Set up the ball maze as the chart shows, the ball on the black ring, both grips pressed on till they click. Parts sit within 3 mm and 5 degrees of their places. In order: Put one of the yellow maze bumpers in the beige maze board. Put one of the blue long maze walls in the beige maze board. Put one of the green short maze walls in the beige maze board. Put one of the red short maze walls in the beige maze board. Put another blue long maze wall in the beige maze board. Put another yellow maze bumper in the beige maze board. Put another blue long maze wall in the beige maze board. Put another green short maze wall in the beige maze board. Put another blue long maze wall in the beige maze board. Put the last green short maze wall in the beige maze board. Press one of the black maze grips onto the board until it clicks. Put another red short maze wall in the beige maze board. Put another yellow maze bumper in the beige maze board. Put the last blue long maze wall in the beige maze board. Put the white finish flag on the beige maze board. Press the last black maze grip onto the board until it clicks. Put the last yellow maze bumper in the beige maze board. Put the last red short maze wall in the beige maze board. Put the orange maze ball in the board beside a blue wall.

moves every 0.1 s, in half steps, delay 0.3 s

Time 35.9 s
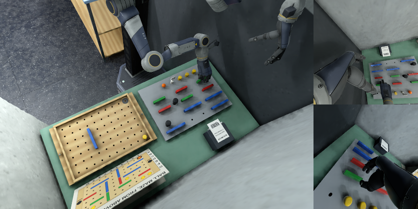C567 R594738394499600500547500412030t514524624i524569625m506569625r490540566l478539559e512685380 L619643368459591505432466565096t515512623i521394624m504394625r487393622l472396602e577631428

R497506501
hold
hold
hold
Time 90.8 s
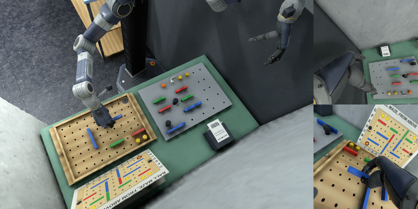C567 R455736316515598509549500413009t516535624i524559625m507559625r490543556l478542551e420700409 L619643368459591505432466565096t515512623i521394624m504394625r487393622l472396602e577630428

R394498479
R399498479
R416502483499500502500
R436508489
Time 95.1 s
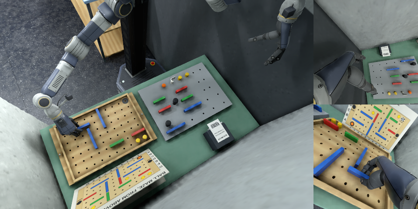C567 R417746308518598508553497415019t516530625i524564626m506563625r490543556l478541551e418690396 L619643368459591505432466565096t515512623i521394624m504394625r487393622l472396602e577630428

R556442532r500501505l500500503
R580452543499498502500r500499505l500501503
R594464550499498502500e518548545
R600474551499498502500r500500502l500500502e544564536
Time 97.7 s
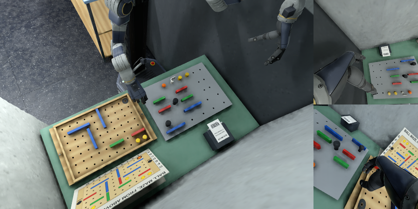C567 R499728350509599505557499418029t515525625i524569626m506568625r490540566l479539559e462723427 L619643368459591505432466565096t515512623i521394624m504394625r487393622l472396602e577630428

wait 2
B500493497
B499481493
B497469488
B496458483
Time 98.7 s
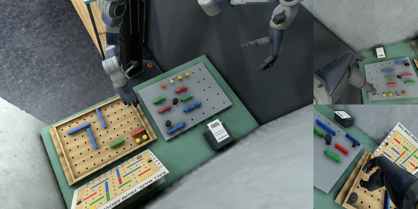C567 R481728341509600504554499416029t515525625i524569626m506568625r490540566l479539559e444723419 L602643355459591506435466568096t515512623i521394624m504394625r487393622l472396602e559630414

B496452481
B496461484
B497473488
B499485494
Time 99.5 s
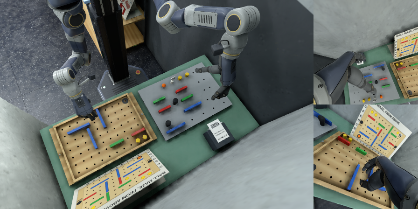C567 R438728325510599504545499411029t515525625i524569626m506568625r490540566l479539559e412723407 L559642327460591511441466573096t515512623i521394624m504394625r487393622l472396602e527630392

hold
hold
hold
hold
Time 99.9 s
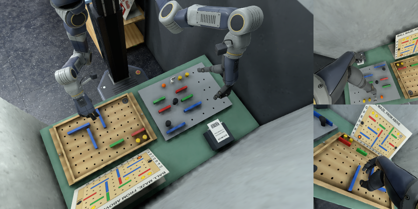C567 R439728326509600503545499411029t515525625i524569626m506568625r490540566l479539559e413723407 L561643327459591510442466573096t515512623i521394624m504394625r487393622l472396602e527630392

hold
hold
R505494504m500501500
R512492508
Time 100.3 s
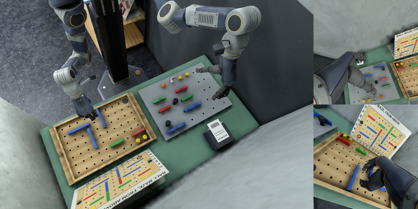C567 R439728325510599503545499411029t515525625i524569626m506568625r490540566l479539559e413723407 L560643327460591510442466573096t515512623i521394624m504394625r487393622l472396602e527630392

R529490514
R547490518499500502500
R566490524499498502500
R581492529499498502500
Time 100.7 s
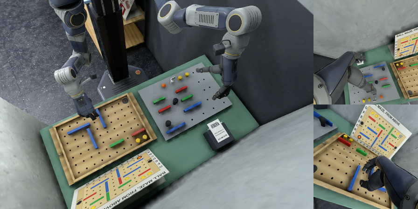C567 R441727326509599504545499411029t515525625i524569626m506569625r490540566l479539559e413723407 L560643327460591510441466573096t515512623i521394624m504394625r487393622l472396602e527630392

R592494535498498504500
R599496538
R604496538498498504500
R606498539e483488428
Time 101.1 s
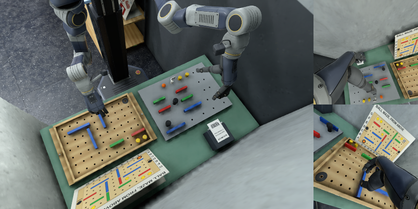C567 R456726331508600503546499411029t515525625i524569626m506569625r490540566l479539559e414723406 L560643327460591510441466573096t515512623i521394624m504394625r487393622l472396602e527630392

R606498539497498501500e493482412
R604500538497498501500
R606502539499498502500
R605504540499498502500
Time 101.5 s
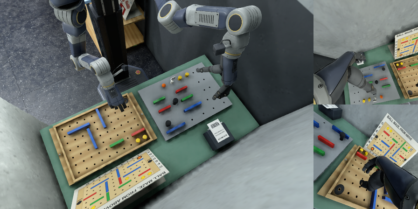C567 R479725339505600502547500412029t515525625i524569626m507569625r490540566l479539559e411721392 L560643327460591510441466573096t515512623i521394624m504394625r487393622l472396602e527630392

R605510540499498502500
R604516538499498502500
R599524538499498502500e574470460
R591534536e567474474
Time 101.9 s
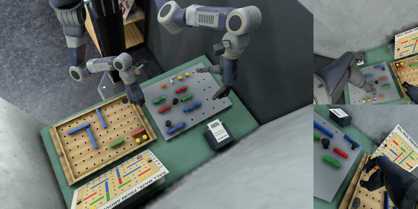C567 R502726347502600501549500413029t515525625i524569626m507569625r490540566l479539559e423715375 L560643327460591510441466573096t515512623i521394624m504394625r487393622l472396602e527630392

R569544528500500500500
R544548519500500500500
R521540508498498499500
R505528504
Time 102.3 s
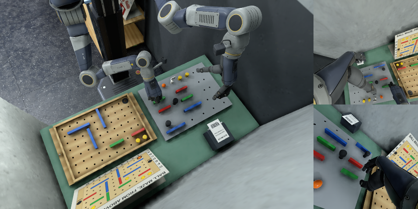C567 R523733355500600500549500413029t515525625i524569626m507569625r490540566l479539559e437710369 L560643327460591510441466573096t515512623i521394624m504394625r487393622l472396602e527630392

R499516502
hold
hold
R499500502
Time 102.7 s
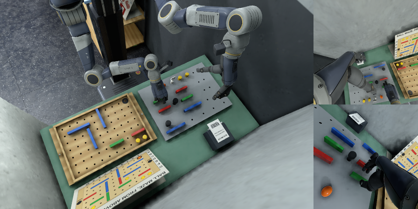C567 R527741356500600500550500413029t515525625i524569626m507569625r490540566l479539559e438711371 L560643327460591510442466573096t515512623i521394624m504394625r487393622l472396602e527630392

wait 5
R497498501
hold
hold
hold
R497516501t500506500i500494500m500495500
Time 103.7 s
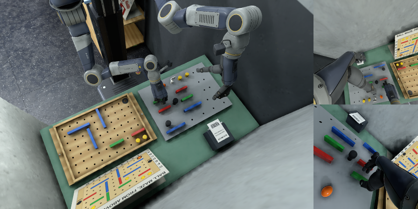C567 R527741356500600500550500413029t515525625i524569626m506569625r490540566l479539559e438711371 L560643327460591510442466573096t515512623i521394624m504394625r487393622l472396602e527630392

R496530500
R496530500i499494500m500495500
R497522501t500505500i499494500m500494500
R499514502t500505500i500494500m500495500
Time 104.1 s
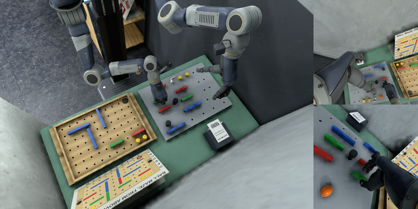C567 R527744356500600500550500413021t515529625i524564626m506566626r490540566l479539559e436712372 L560643327460591510442466573096t515512623i521394624m504394625r487393622l472396602e527630392

R499508502t500505500i500494500m500494500
Rt500500499i500497500m500494500
Rt500503499i500497499m500499499
Rt501510497i499495498m499497498r500500499l500500499
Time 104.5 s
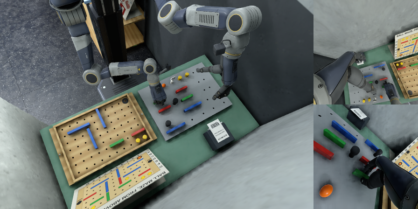C567 R526748356500600500550500413012t515533625i524559626m507560626r490540566l479539559e436713374 L560643327460591510442466573096t515512623i521394624m504394625r487393622l472396602e527630392

Rt502518495i498492497m499495497r500500497l500500497
Rt502521493i498490496m499492496
R499492502r500500497
R499484502502502501500i498489496m500491496r500500497l501501498
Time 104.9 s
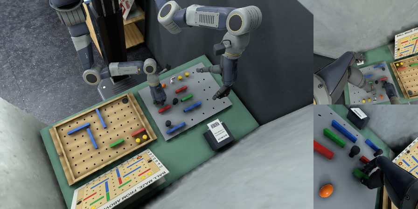C567 R526748356500600500550500413010t515534624i524558626m506559625r490540565l479539558e435713374 L560643327460591510442466573096t515512623i521394624m504394625r487393622l472396602e527630392

R496472498l501501498
R491464491500504500500r500500497l500501498
R474464475498514499500e495492487
R458470458500524500500r500500497l500500498
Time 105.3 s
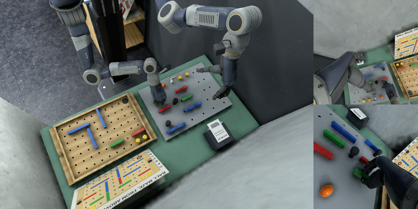C567 R526745356500600501549501413009t515534624i524558626m506559625r490540561l479540555e436713373 L560643327460591510442466573096t515512623i521394624m504394625r487393622l472396602e527630392

R445476443500532500500
R436482434500536500500
R433488431499538502500r499501498l500501498
R433492431499538502500e481498493
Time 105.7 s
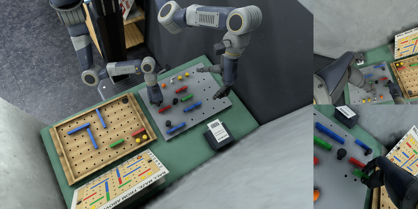C567 R518739347500600500534500406009t515534624i524558626m507559625r491540558l479541553e434712371 L560643327460591510442466573096t515512623i521394624m504394625r487393622l472396602e527630392

R433492431500538500500e483496490
R434494429500538500500r500502499e485496491
R434496429499540502500e489496490
R433496431497540501500e490494489
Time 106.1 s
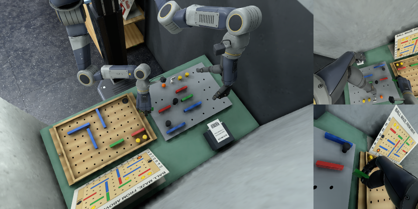C567 R504737331500600501506501400009t515534624i524558626m507559625r490541556l478542551e429713371 L560643327460591510442466573096t515512623i521394624m504394625r487393622l472396602e527630392

R435498432497538501500
R433498431500538500500
R433498431500538500500
R433498431499538502500
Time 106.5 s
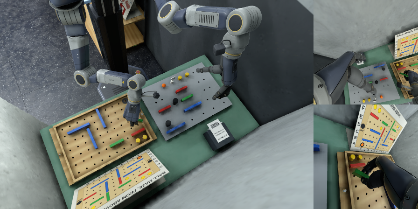C567 R489736316500600500476500403009t515534624i524558626m507559625r490542556l478542551e426712369 L560643327460591510442466573096t515512623i521394624m504394625r487393622l472396602e527630392

R433498431499538502500
R433498431498538499500e497476468
R435498432498538499500
R435498432499538502500
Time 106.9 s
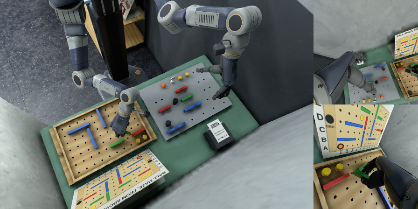C567 R474736300500600501449500414009t515534624i524558626m507559625r490542556l478542551e426709365 L560643327460591510441466573096t515512623i521394624m504394625r487393622l472396602e527630392

R435500432499538502500
R436500434498538499500
R441504441498534499500
R451508453499528502500
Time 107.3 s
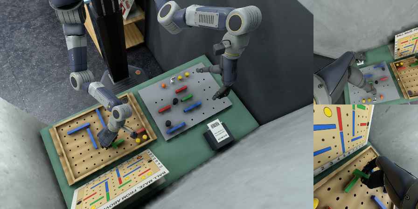C567 R460737284499600501427500432009t515534624i524558626m507559625r490542556l478542551e426703358 L560643327460591510441466573096t515512623i521394624m504394625r487393622l472396602e527630392

R470512470499518502500
R486514487497508501500
R496508498
R499502502
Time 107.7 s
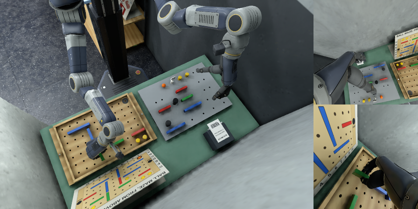C567 R449739273499600501414500449009t515534624i524558626m507559625r490542556l478542551e428696352 L560643327460591510441466573096t515512623i521394624m504394625r487393622l472396602e527630392

R501500503
hold
hold
hold
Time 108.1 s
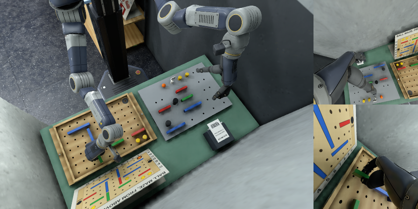C567 R449740272499600500414499450009t515534624i524558626m507559625r490542556l478542551e428696352 L560643327460591510441466573096t515512623i521394624m504394625r487393622l472396602e527630392

hold
hold
hold
R500498504
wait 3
R498512504498506499500
R498524504496510498500
R498522504
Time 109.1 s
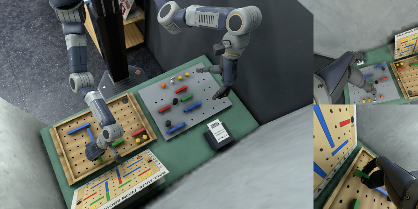C567 R449741273499600500414499450009t515534624i524558626m507559625r490542556l478542551e428696352 L560643327460591510441466573096t515512623i521394624m504394625r487393622l472396602e527630392

R499514502
R501512503
R501512503
R500508504500502500500
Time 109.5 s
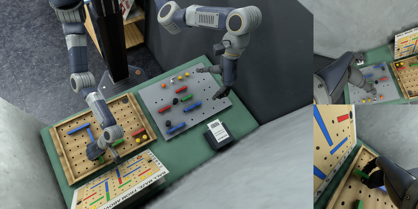C567 R449745273500600498411499454009t515534624i524558626m507559625r490542556l478542551e429697353 L560643327460591510441466573096t515512623i521394624m504394625r487393622l472396602e527630392

hold
hold
hold
R499500502t502510497i499495498m499496498
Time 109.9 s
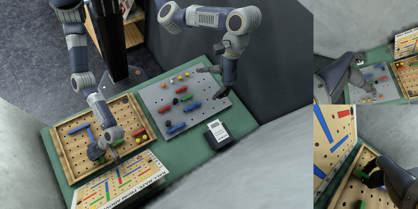C567 R449748273500600498411499454009t515534624i524558626m507559625r490542556l478542551e430697353 L560643327460591510441466573096t515512623i521394624m504394625r487393622l472396602e527630392

R499502502t500501500i500499500m500499500
Rt500498500i500502500m500502500
R501496503t500497500i500503500m500503500
R501490503t500497500i500504500m500504500
R500480504t500493500i500509500m500507500r500499502l500499501
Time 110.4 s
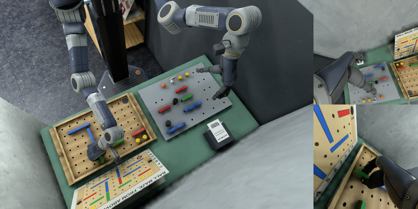C567 R449748273500600498411499454012t515533625i524559626m506560626r490542556l478542551e430697353 L560643327460591510441466573096t515512623i521394624m504394625r487393622l472396602e527630392

R506466507500496500500i500508500m500507500r500497503l501497503
R516458514500492500500r500498506l500498505e494496495
R538458527498486499500r500499504l500499503
R561462540498478499500r500500503l500500502
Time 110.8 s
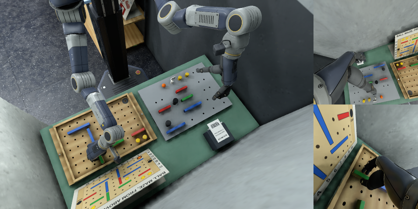C567 R450744273500600498412499453025t515527625i524567626m506566625r490541557l478540552e430697353 L560643327460591510441466573096t515512623i521394624m504394625r487393622l472396602e527630392

R581470549499472497500r500500502l501500502
R589478555499468497500r500500502
R593484557496468498500r500500502
R593490557496466498500r500500502l500500502e518508513
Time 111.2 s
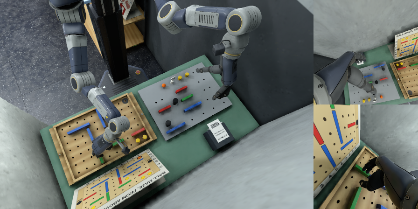C567 R462736280502600497420500440029t514525625i524569626m506569625r490540562l478539556e430700355 L560643327460591510442466573096t515512623i521394624m504394625r487393622l472396602e527630392

R591494556499466497500r500500502e520504509
R591494556500466496500r500500502l500500502e524504509
R593496557500466496500e527502508
R593498557499466497500
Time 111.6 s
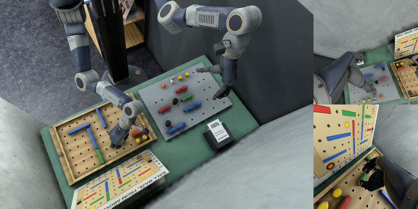C567 R482734292504600496438499422029t514525625i524569626m506569625r490540565l479539558e434702359 L560643327460591510441466573096t515512623i521394624m504394625r487393622l472396602e527630392

R593498557497466496500
R593498557498468495500
R591498556500468496500
R591498556499466497500
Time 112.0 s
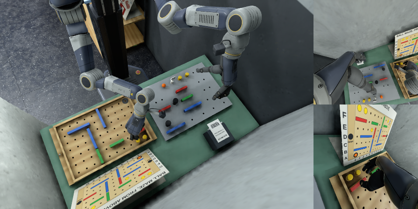C567 R503734304507600496460499408029t514525625i524569626m506569625r490540566l479539559e440703361 L560643327460591510442466573096t515512623i521394624m504394625r487393622l472396602e527630392

R591500556499466497500e537484502
R591498556500466496500e538482500
R592498554500466496500
R591498556500466496500
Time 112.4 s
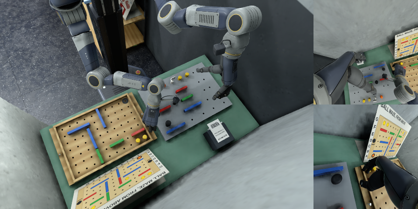C567 R524734316510599498484500401029t514525625i524569626m506569625r490540566l479539559e448701362 L560643327460591510441466573096t515512623i521394624m504394625r487393622l472396602e527630392

R591500556500466496500
R592500554500466496500
R592502554502466496500
R591504556503466495500
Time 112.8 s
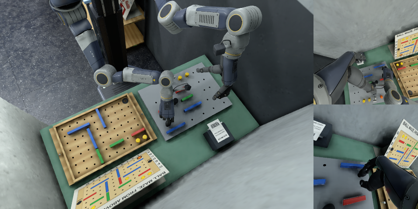C567 R544734328512599501510500400029t514525625i524569626m506569625r490540566l479539559e457697365 L560643327460591510442466573096t515512623i521394624m504394625r487393622l472396602e527630392

R589508555501468494500e552466520
R584512551500470496500
R569516541502474496500
R552518531502480496500
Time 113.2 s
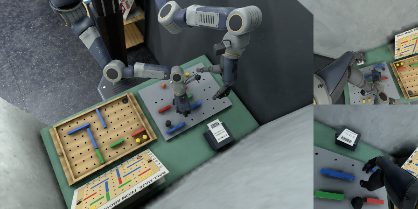C567 R565735340514599506535500406029t514525625i524569626m506569625r490540566l479539559e469691369 L561643327460591510441466573096t515512623i521394624m504394625r487393622l472396602e527630392

R529518518499488497500
R510518507
R499512502
R497504501501500498500
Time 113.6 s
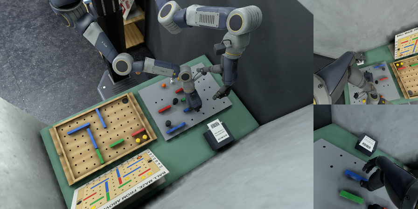C567 R577739348514599508549500413029t514525625i524569626m506569625r490540566l479539559e477685375 L561643327460591510442466573096t515512623i521394624m504394625r487393622l472396602e527630392

hold
hold
hold
hold
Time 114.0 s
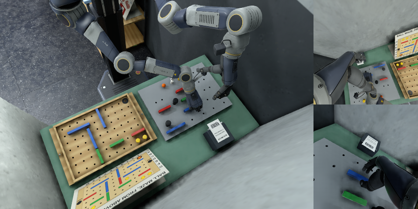C567 R577741348515598508549500413029t514525625i524569626m506569625r490540566l479539559e477685375 L560643327460591510442466573096t515512623i521394624m504394625r487393622l472396602e527630392

hold
hold
hold
R494500499
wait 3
R496514503t501506500i500493500m500495500
